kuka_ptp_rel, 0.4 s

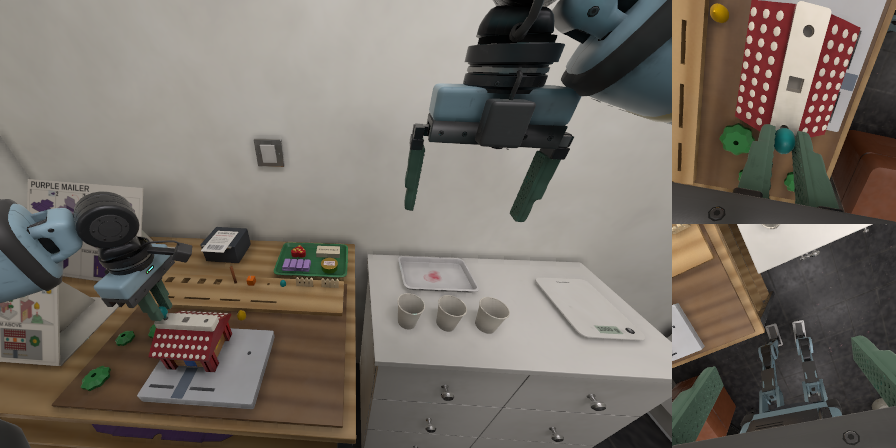R joints 127 18 -72 85 -69 115 -105, 426 -73 441, 0 0 -100, 0 -100 0, 110. L joints 95 81 -78 115 89 -92 -47, 383 425 172, 0 -1 -100, -99 -15 0, 17. Torso joints 486. Base. Camera 141 19 580, 82 18 -54, 21 -98 0

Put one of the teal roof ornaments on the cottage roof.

L: PTP_REL {A1 -1.09, A2 -0.28, A3 -0.58, A4 0.07, A5 -1.23, A6 1.01, A7 0.36}
L: GRIP(9.7)
